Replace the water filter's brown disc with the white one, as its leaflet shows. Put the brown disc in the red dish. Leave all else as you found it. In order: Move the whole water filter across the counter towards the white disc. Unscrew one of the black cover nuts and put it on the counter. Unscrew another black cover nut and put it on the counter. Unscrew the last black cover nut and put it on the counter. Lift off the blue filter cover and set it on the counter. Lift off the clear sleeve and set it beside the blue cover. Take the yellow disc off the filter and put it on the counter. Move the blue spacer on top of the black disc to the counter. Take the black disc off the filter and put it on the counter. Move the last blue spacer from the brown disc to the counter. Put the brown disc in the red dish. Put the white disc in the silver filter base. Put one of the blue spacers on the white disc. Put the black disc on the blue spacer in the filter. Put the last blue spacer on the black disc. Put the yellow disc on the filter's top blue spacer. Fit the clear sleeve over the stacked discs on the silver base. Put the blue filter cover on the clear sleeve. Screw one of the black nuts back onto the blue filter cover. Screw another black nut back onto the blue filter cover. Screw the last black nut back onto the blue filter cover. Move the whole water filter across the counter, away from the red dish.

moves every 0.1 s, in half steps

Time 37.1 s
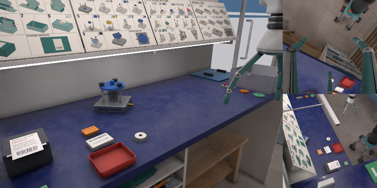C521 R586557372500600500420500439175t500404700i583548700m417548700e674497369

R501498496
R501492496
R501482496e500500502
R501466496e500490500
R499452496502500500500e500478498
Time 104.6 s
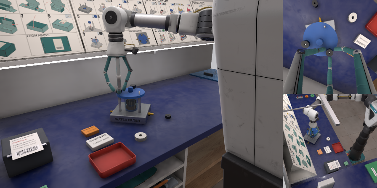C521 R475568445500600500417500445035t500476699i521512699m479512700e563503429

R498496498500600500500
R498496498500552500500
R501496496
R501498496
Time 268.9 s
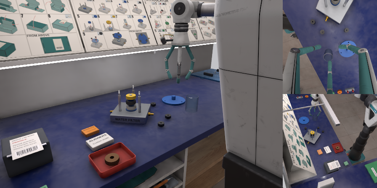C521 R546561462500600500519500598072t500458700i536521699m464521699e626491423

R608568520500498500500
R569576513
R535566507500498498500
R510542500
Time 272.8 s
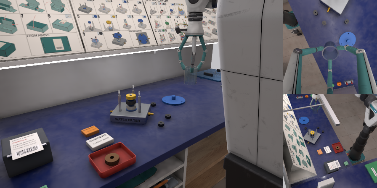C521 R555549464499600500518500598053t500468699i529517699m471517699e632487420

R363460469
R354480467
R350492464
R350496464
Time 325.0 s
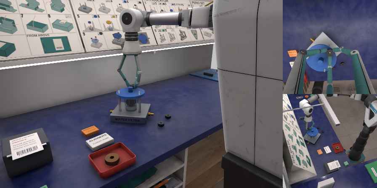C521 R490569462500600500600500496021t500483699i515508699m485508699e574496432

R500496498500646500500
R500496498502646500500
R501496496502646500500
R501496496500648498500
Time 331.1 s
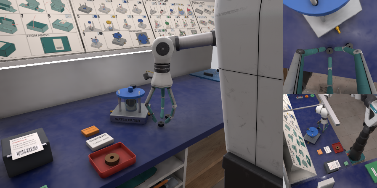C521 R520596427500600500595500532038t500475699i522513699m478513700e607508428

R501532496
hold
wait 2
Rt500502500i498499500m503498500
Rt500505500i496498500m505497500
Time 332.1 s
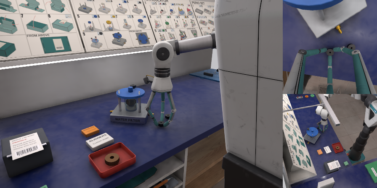C521 R520599427500600500595500532025t500481699i517510699m484509700e607508428

Rt500508497i489494496m511493495
Rt500513495i483490493m517490493
R498494498500498500500
R498476498500494500500t500507498i489493496m511495496
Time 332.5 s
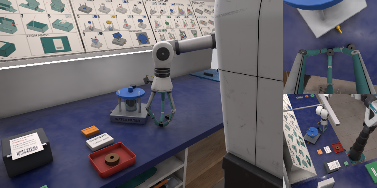C521 R520599427500600500595500532021t500484698i516510699m486508699e607508428

R498450498500484500500
R500414498500454500500
R500386498500422500500
R496364499500394500500
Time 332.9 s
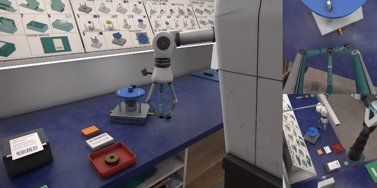C521 R520587427500600500585500552022t500483698i516509699m486508699e608504428

R486354501500380500500t500508498i488493496m512494496
R461358511500374498500t500509498i486492495m514493496
R431368524500372498500t500511497i484491494m515492495e434446518
R395402538500370498500i483490493m516492494
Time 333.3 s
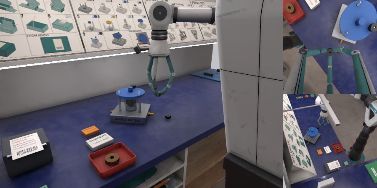C521 R515563429500600500528500596021t500483699i516509699m486508699e603495431

R369436549500370498500
R354470554500370500500t500511496
R351488556500372500500
R364506552502378502500
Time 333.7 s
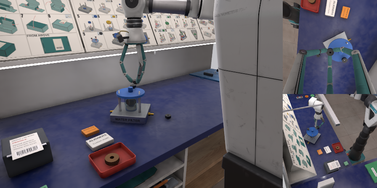C521 R491555439500600499453501588021t500483698i516509699m486508699e579490433

R386520542502388502500
R426540527502418502500
R463550513502450500500
R489540504504478501500
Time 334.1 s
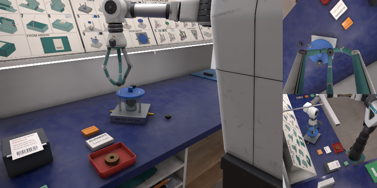C521 R476561445501600499415501552021t500483698i516509699m486508699e563492430

R498520500
R500506498
Rm517493494
hold
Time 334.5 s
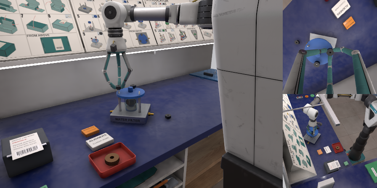C521 R475564445500600500413500549021t500483698i516509699m486508699e563493430

hold
hold
hold
R502498498
R502502498
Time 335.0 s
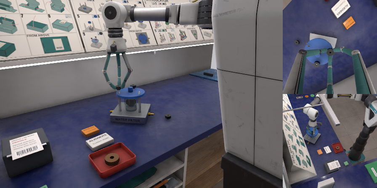C521 R476564445500600500413500549021t500484698i516509699m487508699e563493430

R502504498
R500508498
R498508498
R499508496
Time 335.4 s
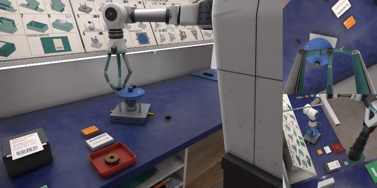C521 R476566446500600500413500549021t500484698i516509699m487508699e564494430

R501508496
R501508496
R501508496
R501506496
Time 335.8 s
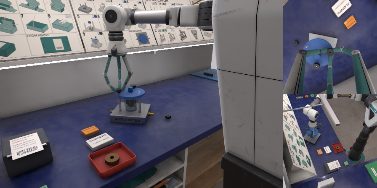C521 R476567446500600500413500549021t500484698i516509699m487508699e564495430

hold
R500502498
hold
hold
R501500496500548500500
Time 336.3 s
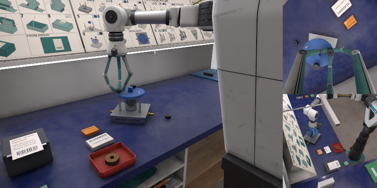C521 R476568446500600500413500549021t500484698i516509699m487508699e564495430

R501500496500598500500
R501502496500638500500t500510497i482492493
R501502496500648500500
R499500494500650500500
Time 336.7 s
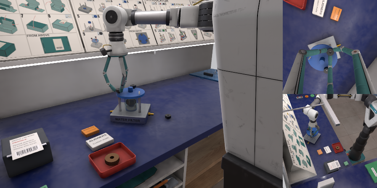C521 R476568445500600500461500592021t500483698i517509698m487509699e564496430

R499500496500650500500
R499500496500650500500
R499500496500650500500
R499500496500650500500
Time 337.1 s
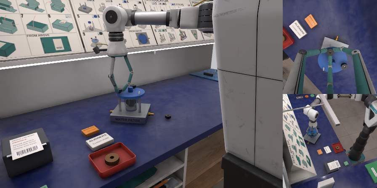C521 R476568445500600500547500588021t500483698i516509698m487509699e564497430

R496500497500650500500
R496500497500650500500
R498500498500650500500i481493493m515492494
R498500500500650500500e500500500
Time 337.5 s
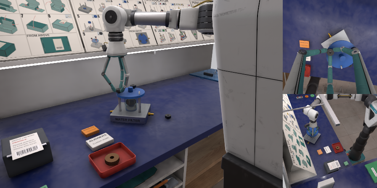C521 R475568445500600500598500519021t500484698i516509698m487509699e564498430

R498500500500650498500
R498500500500650498500
R498500500500650498500
R500500500500648500500
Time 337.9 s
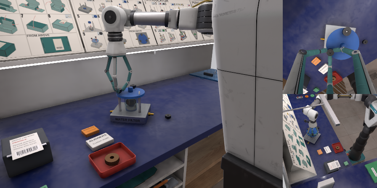C521 R475568445500600500576500435021t500484698i515510698m486508699e563498430

R500500500500648500500
R500500500500648500500i483491494m517492494
R500500500500650498500
R500500498500650498500
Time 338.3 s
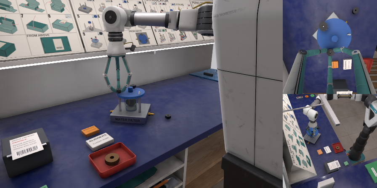C521 R475568445500600500498499400021t500484698i516510698m486509699e563499430

R502500498500650498500
R502500498502650500500
R502500498502648500500
R502500498500648500500
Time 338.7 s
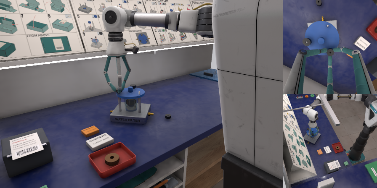C521 R475568446500600500421500439021t500484698i516510698m487509699e563500430

R502500498500640500500
R502500498500600500500
R500500498500552500500
hold
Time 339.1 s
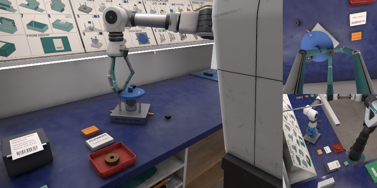C521 R476568446500600500400500499021t500484698i516509698m487509699e563502429

R500500498500504500500
hold
Rt501510497i481493493m515491494
Rt501507498i486494496m512494496
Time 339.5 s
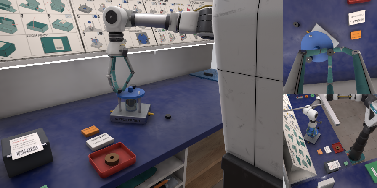C521 R476568446500600500400500501021t500484698i516509698m487509699e564502429

R499500496500496500500t500502500i495498499m504498499
R499500494500490500500t500499500i501500500m500501500
R499500494500476500500t500499500i501500500m499501500
R499500494500458498500t500498500i502501500m499501500
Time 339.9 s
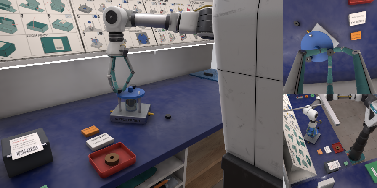C521 R476568445500600500400500496025t500482698i518510699m485509699e564502429

R499498496500420500500t500498500i502501500m499501500
R499496496500386500500t500498500i502501500m499501500
R499496496500362500500i501500500
R501496496502354500500t500499500i500499500m499501500
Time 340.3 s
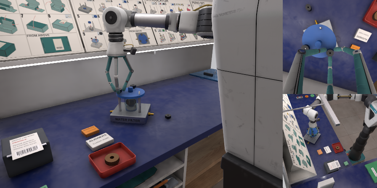C521 R476568445500600500419500442029t500480698i520511699m483511699e563501430

R499498496500350500500t500498500i500500501m497501500
R499498496500350500500m497501500
R498498498500350500500t500498501i500501500
R498498498500350500500i500501500
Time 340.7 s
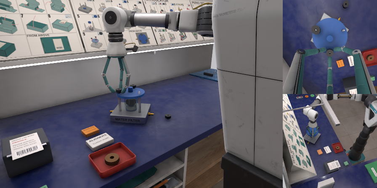C521 R475568445500600500494500400032t500478699i520511700m480512699e563500430

R500496498500350500500t500499501i501501500m499500500
R501496496500350500500t500499500
R501496496500350502500i501500500
R501498496500350502500
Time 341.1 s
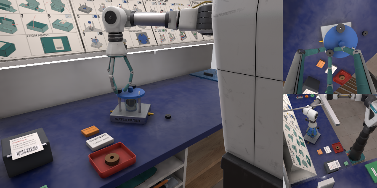C521 R475568445500600500574499433034t500476699i520512699m480512699e563498430

R500498498500352500500
R500498498502352500500
R498498498500350500500
R499498496500350500500
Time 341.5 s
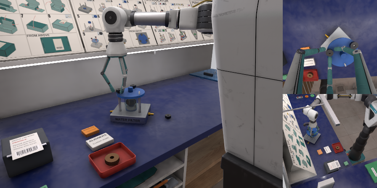C521 R475568445500600500599500516035t500476699i521512699m479512699e563497430

R501498496500350500500
R499496496500350502500
R501496496500350502500
R500496498500350500500
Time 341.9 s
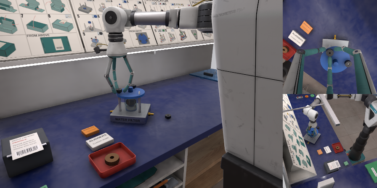C521 R475568445500600500550500587035t500476699i521512699m479512699e564497430

R500498498500350500500
R498498498500350500500
R499498496500352500500
R501498496500360500500
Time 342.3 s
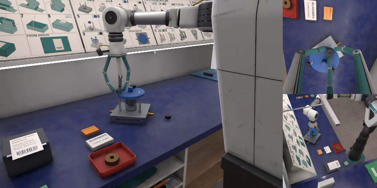C521 R475568445500600500463500593035t500476699i521512699m479512699e564496430

R501498496500400500500
hold
R500498498500484500500
hold
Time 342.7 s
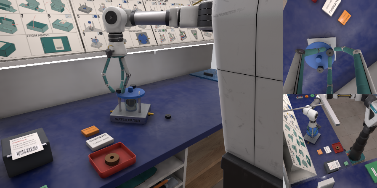C521 R475568445500600500427500569035t500476699i521512699m479512699e564496430

hold
R499498496500502500500t500502500i498499500m502499500
R499498496500506500500t500504500i496498500m504498500
R499498496500510500500t500504500
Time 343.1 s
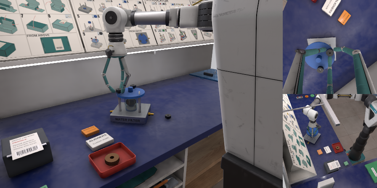C521 R475568445500600500428500570029t500479699i518510699m482510699e564496430

R501496496500512500500t500504500i496498500m504498500
R501496496502512500500t500504500i496498500m504498500
R501496496502520500500t500499500i496497500m504498500
R498498498500558500500t500502499i497498499m502498499
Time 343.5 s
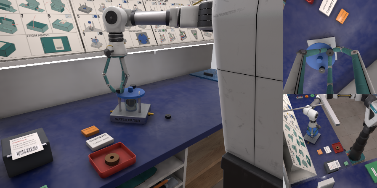C521 R475568445500600500436500577025t500480700i516509700m485509700e564496430

R498498498500602500500t500507497i490495496m508494496
R500498498500634500500t500513496i484492494m514491494
R500496498500646500500t500509498i487495496m512492496
R500496498500650500500t500510497i486495495m513492495
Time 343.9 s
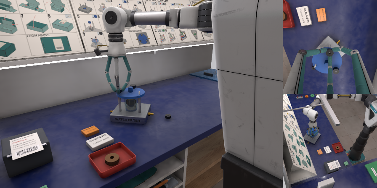C521 R475568445500600500507500600022t500482699i516507699m486509699e564496430

R500496498500650500500t500511497i483495494m515490494
R501496496500650498500t500513496i482494493m517489493
R501496496500650498500
R501496496500650500500
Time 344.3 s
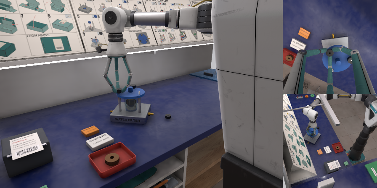C521 R475568445500600500582500557021t500483699i515507699m486509699e563497430

R501496496502650500500i481495494
R501496496502650500500
R501496496500650500500
R501496496500650500500
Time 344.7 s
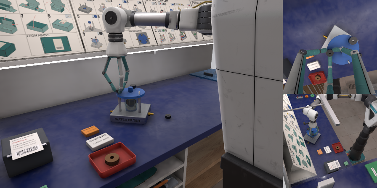C521 R475568445500600500596500472021t500483699i515507699m486509699e564498430

R500496498500650500500
R501496496500650498500
R501496496500650500500
R501496496500650500500
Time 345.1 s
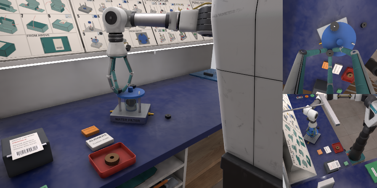C521 R475569445500600500538500408021t500483698i515508699m485509699e564500430

R500496498500650500500e500500500
R498496498500650500500
R498496498500650498500i481495494m516489494
R499496496500650500500
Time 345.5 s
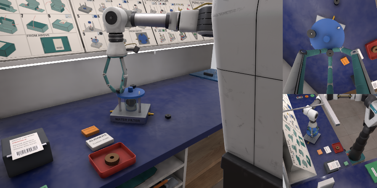C521 R476568445500600500452500412021t500484698i515508699m485510699e564500430

R498496498500650500500
R498496498500650500500t500511497i480495493m518487493
R498494498500642500500
R498494498500600500500
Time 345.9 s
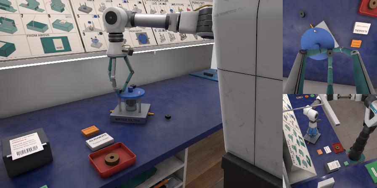C521 R476568445500600500402500480021t500483699i515508699m486510699e563501430

R498496498500552500500m517488493
hold
hold
hold
R500494498502496500500t500508497i485497495m513492495
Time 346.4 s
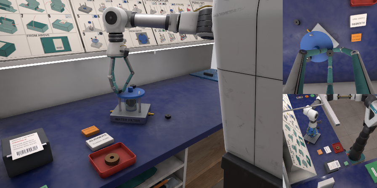C521 R475569445500600499400500494021t500483699i515508699m485509699e563502429

R500494498502492500500t500503499i495499498m504497498
R498496498502478500500t500499500i501500500m499500500
R498496498500458500500t500499500i501500500m499501500
R498496498500420500500t500498500i501501500m499501500
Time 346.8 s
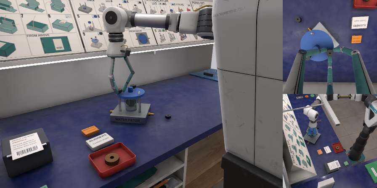C521 R475568445500600500402500483025t500481699i517509700m484510699e563501429

R500496498500386500500t500498500i502501500m498501500
R500498498500362500500t500497500i503502500m497502500
R501498496500354500500t500498500
R499498496500350500500i502501500m498501500
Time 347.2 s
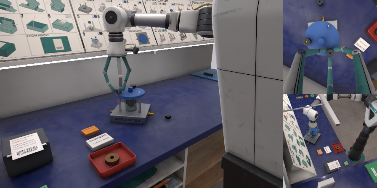C521 R475568445500600500439499421031t500478699i519511700m481512700e563500430

R499498496502350500500t500499500
R500498498502350500500m499500500
R501498496500350500500t500498501
R501496496500350500500
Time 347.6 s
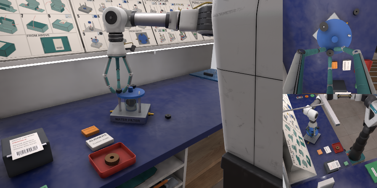C521 R475568445500600500523500403034t500477699i520512700m480512700e564499430

R499496496500350500500
R498496498500352500500
R500498498500352500500
R500498498500350500500
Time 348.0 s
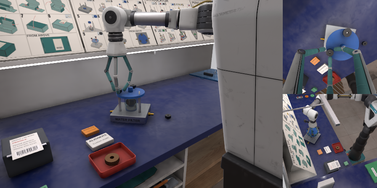C521 R475568445500600500590500457034t500476700i520512700m480512700e563498430

R501498496500350500500
R501498496500350502500
R499498496500350502500
R498498498500350502500
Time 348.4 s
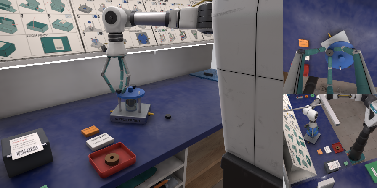C521 R475568445500600500590500544034t500476700i520512700m480512700e563497430

R498496498500350500500
R501496496502350500500
R501496496500350500500
R501498496500352500500
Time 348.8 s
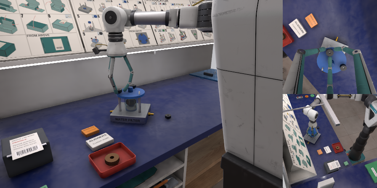C521 R475568445500600500522500598034t500476700i520512700m480512700e564496430

R500498498500352500500
R498498498500350500500
R501498496500358500500
R501498496500400500500
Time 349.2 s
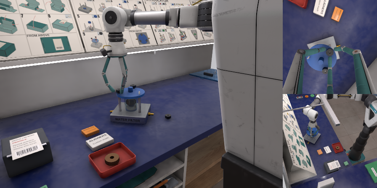C521 R475568445500600500439500579034t500476700i520512700m480512700e563495430

R501498496500448500500
hold
hold
hold
